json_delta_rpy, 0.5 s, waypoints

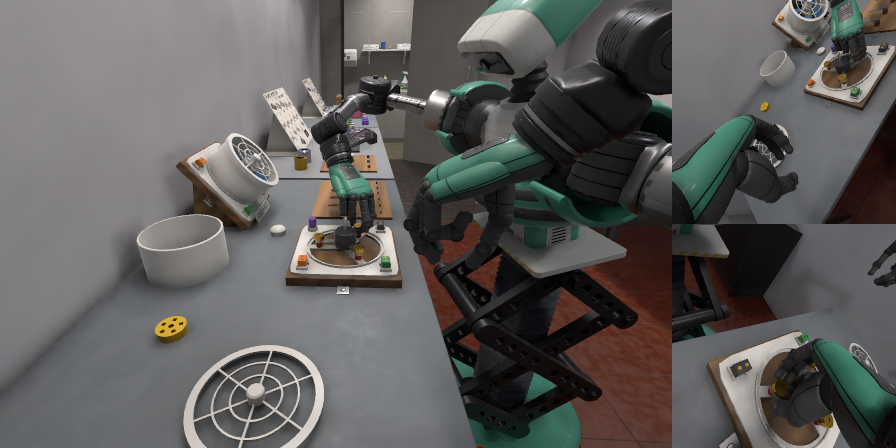R 405 -17 907, 0 0 -100, -37 93 0, 23, tips 14 27 124, 24 66 125, 6 66 125, -10 41 60, -22 40 54. L 365 356 1049, 0 -1 -100, -82 58 0, 24, tips 15 -27 124, 24 -67 125, 6 -66 125, -10 -41 66, -21 -39 60. Camera 523 656 1237, -9 -90 -43, -99 11 -1

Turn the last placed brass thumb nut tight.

{"right": {"position": {"x": 0.0, "y": 1.5, "z": 0.0}, "rotation": {"roll": 0.2, "pitch": -0.3, "yaw": 69.5}, "grip": 0.18, "thumb": {"thumb_x": 1.2, "thumb_y": 5.2, "thumb_z": 0.2}, "index": {"index_x": -1.0, "index_y": -3.9, "index_z": 0.0}, "middle": {"middle_x": 0.0, "middle_y": -3.7, "middle_z": 0.0}, "ring": {"ring_x": 0.1, "ring_y": -0.7, "ring_z": 5.1}, "little": {"little_x": 0.4, "little_y": -0.7, "little_z": 4.7}}, "left": {"position": {"x": 0.8, "y": 0.6, "z": -0.6}, "rotation": {"roll": -0.1, "pitch": 0.1, "yaw": 0.0}, "thumb": {"thumb_x": 0.2, "thumb_y": 0.6, "thumb_z": 0.0}, "middle": {"middle_x": 0.0, "middle_y": -0.4, "middle_z": 0.0}, "little": {"little_x": 0.0, "little_y": -0.3, "little_z": -0.3}}}
